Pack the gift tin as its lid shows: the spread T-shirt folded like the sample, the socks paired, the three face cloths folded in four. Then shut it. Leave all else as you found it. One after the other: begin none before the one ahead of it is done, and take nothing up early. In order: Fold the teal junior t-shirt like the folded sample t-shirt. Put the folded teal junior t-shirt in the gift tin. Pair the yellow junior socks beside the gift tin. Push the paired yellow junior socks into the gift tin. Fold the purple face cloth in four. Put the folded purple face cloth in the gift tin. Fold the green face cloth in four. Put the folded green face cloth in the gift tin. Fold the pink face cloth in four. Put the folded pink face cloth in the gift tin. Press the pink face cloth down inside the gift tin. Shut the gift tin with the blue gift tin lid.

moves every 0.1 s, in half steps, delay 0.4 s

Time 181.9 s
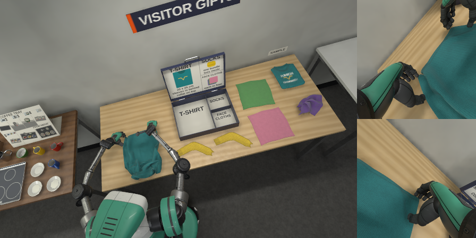C560 R386854423500600500470500595052t515513625i521580625m504580625r488581622l472583609e451817337 L327854404500600500487500401052t515487624i521420625m504420625r488419622l472417609e294808301

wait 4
R500504497 L500506500
R500512497 L500512500
R500516500 L500516500
R500514500 L500514500
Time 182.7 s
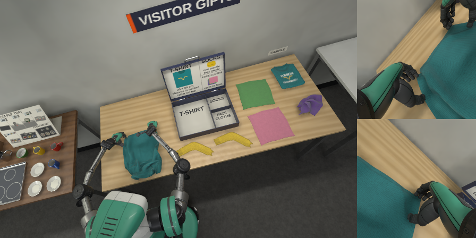C560 R386855423500600500470500595052t515513625i521580625m504580625r488581622l472583609e451818337 L327855404500600500487500401052t515487624i521420625m504420625r488419622l472417609e294808301

R500508500
hold
L500500500
Ri500501500
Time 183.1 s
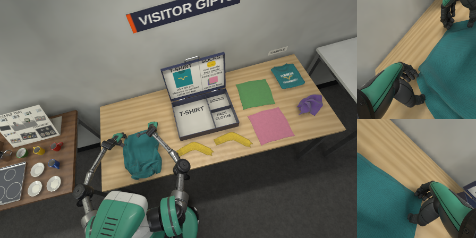C560 R386858423500600500470500595052t515513625i521580625m504580625r488581622l472583609e451819337 L327858404500600500487500401052t515487624i521420625m504420625r488419622l472417609e294809301

hold
Rt500501500 L500502500
L500504500
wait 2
Rt500505500i500495500m500495500r500495500l500494500 Lt500495500i500505500m500505500r500505500l500505500
hold
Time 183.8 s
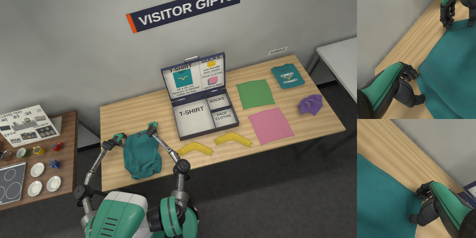C560 R386858423500600500470500595052t515513624i521580625m504580625r488581622l472583609e451819337 L327858404500600501487501401052t515487624i521420625m504420625r488419622l472417609e294809301

Rt500505500i500495500m500495500r500495499l500494500 Lt500495500i500505500m500505500r500505500l500505500
Rt500505500i500495500m500495500r500494499l500494500 Lt500496500i500505500m500505500r500505500l500505500
Ri500495500m500495500r500495500l500494500 Lt500496500i500505500m500505500r500505500l500505500
Rt500505500i500495500m500496500r500496500l500494500 Lt500496500i500505500m500505500r500505500l500505500
Rt500505500i500496500m500496500r500496500l500495500 Lt500496500i500506500m500505500r500505500l500505500
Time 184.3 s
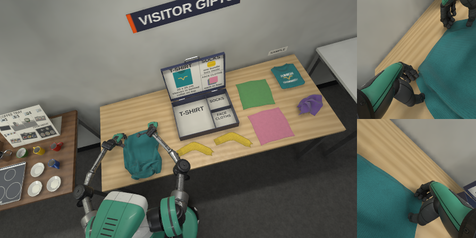C560 R386858423500600500470500595045t515516625i521576625m504576625r488576622l472577609e451819337 L327858404500600501487501401043t515483624i521423626m504424625r488424622l472422609e294809301

Rt500506500i500495500m500496500r500495500l500495500 Lt500496500i500506500m500505500r500505500l500505500
Rt500506499i500495500m500496500r500495500l500495500 Lt500496500i500506500m500505500r500505500l501505500
Rt500507499i500495500m500496500r500495500l500495500 Lt500496500i500506500m500505500r500505500l501505500
Ri500495500m500496500r500495500l501495500 Lt500495500i500506500m500505500r500505500l500505500
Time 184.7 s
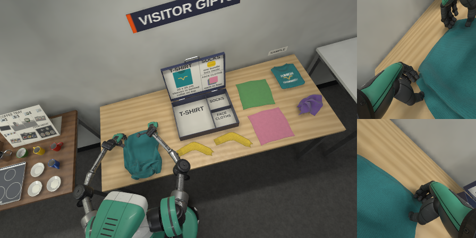C560 R386857423500600500470500595037t515519625i521571625m504570625r488570621l472569609e451819337 L327858404500600501487501401034t515479624i521429626m504431625r488430622l472429609e294809301

Rt500505500i500495500m500496500r500495500l501495500 Lt499495500i500506500m500505500r500505500l500505500
Ri500495500m500496500r500495500l500495500 Lt499495500i500506500m500505500r500505500l500505500
Rt500504500i500495500m500496500r500495500l500496500 Lt500495500i500507500m500505500r500505500l500505500
Rt500505500i500495500m500496500r500495500l500496500 Lt500495500i500507500m500505500r500505500l500505500
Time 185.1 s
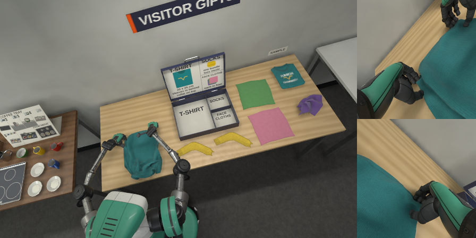C560 R386858423500600500470500595025t515525624i521565625m504565625r488564621l472563609e451819337 L327858404500600501487501401023t516474624i521436626m504437625r488437622l473435609e294809301

Rt500506500i500494500m500496501r500495500l500495500 Lt500495500i500507500m500506500r500505500l500505500
Rt500506500i500494500m500496501r500495500l500495500 Lt500495500i500508499m500506500r500505500l500505500
Rt500506500i500494500m500495500r500495500l500495500 Lt500494500i500508499m500506500r500505500l500506500
Rt500506500i500493500m500494500r500495500l500495500 Lt500494500i500507498m500506500r500506500l500506500
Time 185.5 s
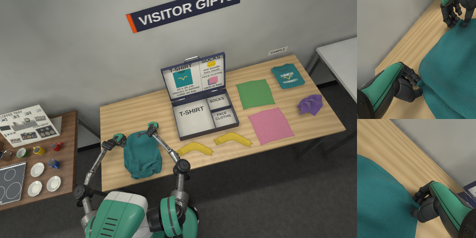C560 R386857423500600500470499595017t515528624i521560626m504560625r488557622l472557609e451819337 L327858404500600501487501401010t515468625i521443626m504443626r488443622l472442609e294809301

Rt500507500i500493499m500495500r500495500 Lt500493500r500505500
Rt500508500i500493499m500495500r500496500 Lt500496499i499503499m500501499
Rt500504499m500494499 Lt501484494i498510496m501504497
Rt501511497i499494498m500497499 Lt503473488i498516493m501507496
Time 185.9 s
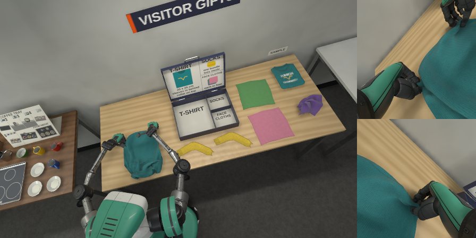C560 R386857423500600500470499595006t515533625i521553626m504554626r488551622l472551609e451819337 L327858404500600501487501401000t515464625i522449626m504451626r488450622l472449610e294809301

Rt502524491i498488495m500494496 Lt505465483i498521490m501509496
Rt504535485i498482492m501491495
Rt505537483i498480491m501490495 Lt506466484
hold
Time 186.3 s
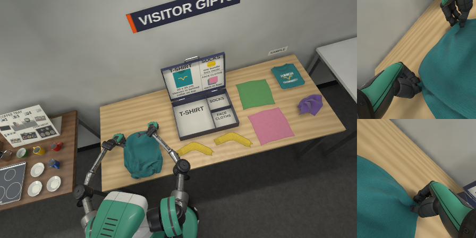C560 R386857423500600500470500595002t515534626i522551626m504551626r488547622l472549609e451819337 L327858404500600501487501401000t514463625i520449626m504455624r488453622l472451609e294809301

Rt505536483
hold
hold
hold
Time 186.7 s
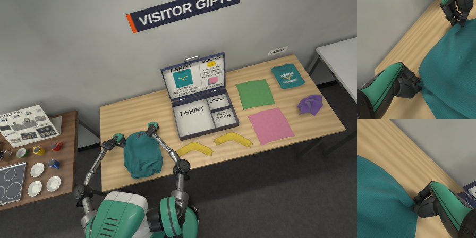C560 R386857423500600500470500595000t514535626i521550625m504551626r488547622l472549609e451819337 L327858404500600501487501401000t514462625i521449626m504457624r488453622l472451609e294809301

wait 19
R504498498 L497494500
R508488496 L496484499500496500500
R511474493500498500500 L493470496500494500500
R513460490 L492458491500494500500
R514452486 L492452488500492500500e487474494
R516450484500498500500 L490450487500492500500
R515452482503496500500e531484500 L492450485502492501500
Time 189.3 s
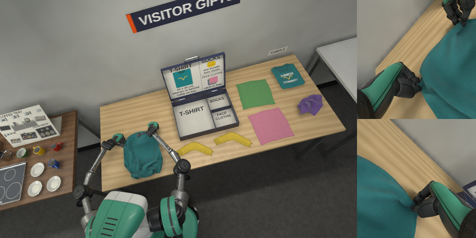C560 R387856423500600500470500595000t515535625i521550625m504552626r488547622l472549609e453818337 L327856404500600501489501401000t514461625i521449626m504456624r488453622l472451609e293808300

R518452478 L493452484503494500500
R518452476502498501500 L497452479503494500500
R516452474503498503500 L496452476503494500500
R517454473504498501500 L498452475503494500500
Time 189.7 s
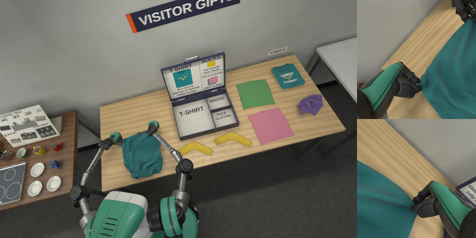C560 R390846420500600501468499595000t515535625i521550625m504552626r488547622l472549609e458816337 L325846402500600501494501400000t514461625i521449626m504456624r488453622l472451609e290803298

R519454471 L498454475503494500500
R516454472502498501500 L499456473503496500500
R513452472503498503500 L499454473503496500500
R512452471 L501452474503494500500
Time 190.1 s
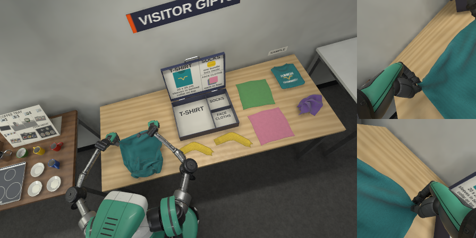C560 R394836415499600504467496594000t515535625i521550625m504552626r488547622l472549609e465814336 L324836397500600504499504400000t514461625i521449626m504456624r488453622l472451609e286800295

R509452471503498500500 L502454476503494500500
R507452472503498500500 L505454475503498500500e489478488
R507452472503498503500 L505452475504500501500
R507452472503500503500 L505452475504498501500
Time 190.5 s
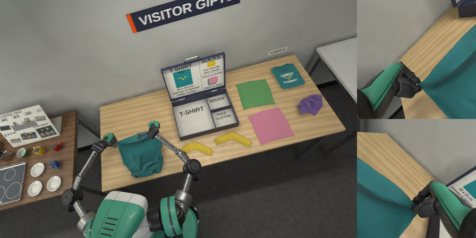C560 R397826409498600506466493594000t515535625i521550625m504552626r488547622l472549609e470812335 L323826392500600506503506400000t514461625i521449626m504456624r488453622l472451609e283798292

R507452472 L505452475503498500500
R505452473503500500500 L505450475503500500500
R506452474504500501500e511478499 L505452473503500500500
R507450472 L505452473503498500500
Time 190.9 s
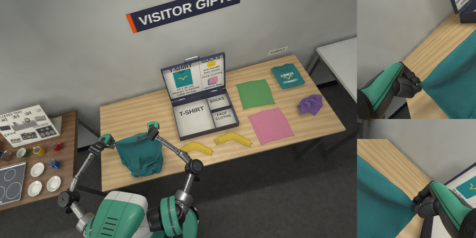C560 R399816403496600509465491593000t515535625i521550625m504552626r488547622l472549609e473810335 L324817387499600510505510401000t514461625i521449626m504456624r488453622l472451609e281794289

R507450472502500501500 L506450474504498501500
R506450474503498503500 L507452472
R506452474504498501500 L505450473503498500500
R506450474504500501500 L505450473503498500500
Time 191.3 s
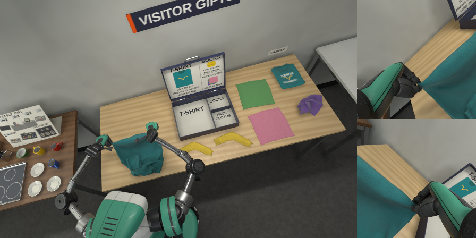C560 R400806398496599512466488593000t515535625i521550625m504552626r488547622l472549609e475806334 L325806382499599512506512401000t514461625i521449626m504456624r488453622l472451609e279790287

R505452473 L505452473504500501500
R505456475502500501500 L506456474e498478493
R505464481503500500500 L505466478503498500500
R503474487 L504474485
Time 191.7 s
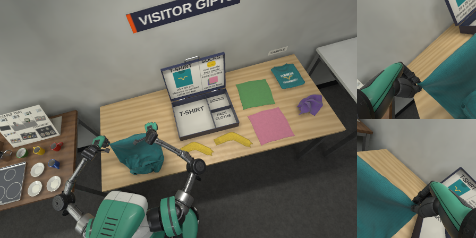C560 R401796393495599514465485592000t515535625i521550625m504552626r488547622l472549609e476802335 L327796376499599515507515401000t514461625i521449626m504456624r488453622l472451609e279787286

R501480490 L503480490
R499488494
L500496497
hold
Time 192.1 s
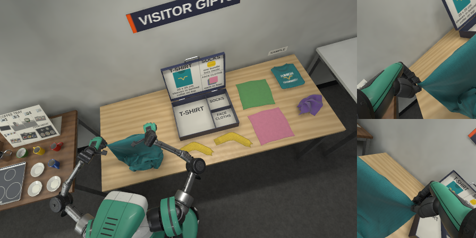C560 R403787388494599516466483592000t515536625i521550625m504552626r488547622l472549609e475799335 L328788372499598518508518402000t514461625i521449626m504456624r488453622l472451609e278784285

R503500500502500501500
R501500498
L500498500
hold
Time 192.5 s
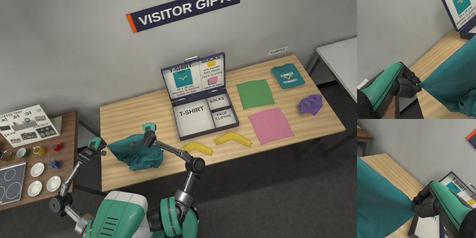C560 R403785387495599516465483592000t515536625i521550625m504552626r488547622l472549609e475798336 L328786371499598517508518402000t514461625i521449626m504456624r488453622l472451609e278783285

hold
hold
hold
hold
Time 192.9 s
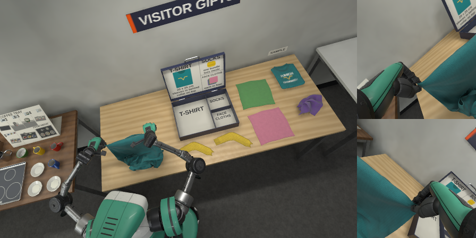C560 R403786387494598517466482592000t515536625i521550625m504552626r488547622l472549609e475798335 L328786371499598517508518402000t514461625i521449626m504456624r488453622l472451609e278783285

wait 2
R501490496 L501490496
R504480493 L501480490502500501500
R506466487502500501500 L501468483504500501500
R505458481504500501500 L502460478
R506450477506500502500e501474498 L502450478504500501500
R509448476506500502500e501470498 L504446477504500501500
R509444476e503464497 L504444477506500499500
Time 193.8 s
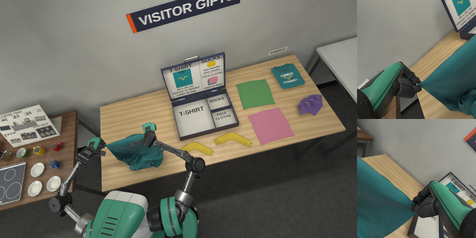C560 R403782386494598517466482592000t515536625i521550625m504552626r488547622l472549609e475797336 L328782369498598519508519402000t514461625i521449626m504456624r488453622l472451609e278782284

R508444478504500501500e508458494 L502446476506500499500
R507442480506500502500e511452491 L501442477504500501500
R508444478e513452487 L504444477504500501500
R509444479503500503500e506456490 L504444480504500501500
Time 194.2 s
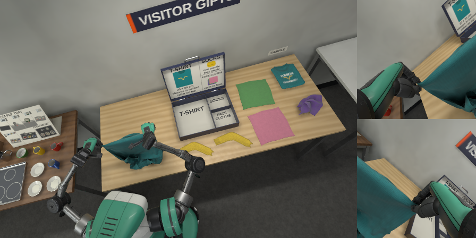C560 R405771381493598521466478591000t515536625i521550625m504552626r488547622l472549609e475791335 L329771364498598522508522403000t514461625i521449626m504456624r488453622l472451609e279778284

R508442481506498502500e507460488 L504442480506500499500
R505444481506498502500e505460488 L504442480506500499500
R505442481506500502500e499460489 L504442480506500502500e509484502
R507442482506500502500e494464492 L503444481506500502500e513470497
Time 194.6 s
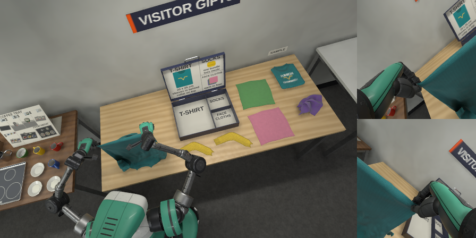C560 R406759377491597524466475591000t515536625i521550625m504552626r488547622l472549609e477781333 L329759360498597526508526404000t514461625i521449626m504456624r488453622l472451609e280773283

R507442482506500502500e499460486 L501444483506500499500
R507440482506500502500e503456481 L501440483507500501500
R507442482506500502500 L503442481507500501500
R506442484506500502500 L503440481507500501500
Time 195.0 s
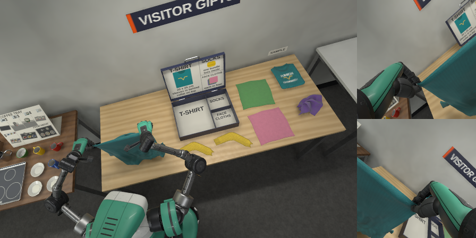C560 R407747374490596528466470589000t515536625i521550625m504552627r488547622l472549609e477773331 L330747356497595530508530405000t514461625i521449626m504456624r488453622l472451609e283767284

R504444485506500502500 L502444486506500499500
R503450487506500502500 L502450488504500501500
R503458490505500504500 L502458488504500501500
R504468493503500503500 L502468491504500501500
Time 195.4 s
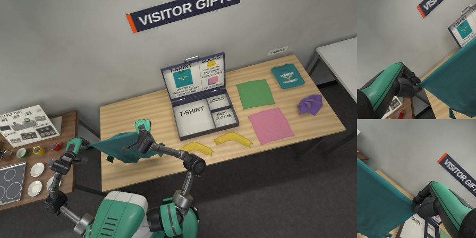C560 R409735370489594532467466588000t515536625i521550625m504552627r488547622l472549609e476764328 L330735353497594534507534406000t514461625i521449626m504456624r488453622l472451609e286761283

R502476494503500500500 L502478494
R500488497503500500500 L500488497
R500496500
hold
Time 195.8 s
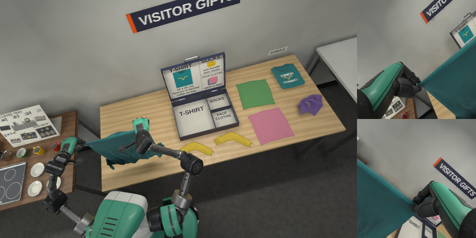C560 R409726368487593534468463587000t515536625i521550625m504552627r488547622l472549609e473760327 L331726351497593537507537407000t514461625i521449626m504456624r488453622l472451609e289756283

hold
hold
hold
hold
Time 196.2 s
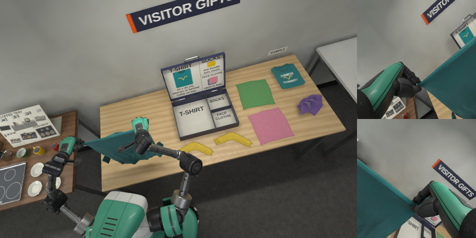C560 R409724368487593535467462587000t515536625i521550625m504552627r488547622l472549609e472759326 L331724351497593537507537408000t514461625i521449626m504456624r488453622l472451609e290756283

hold
hold
hold
hold
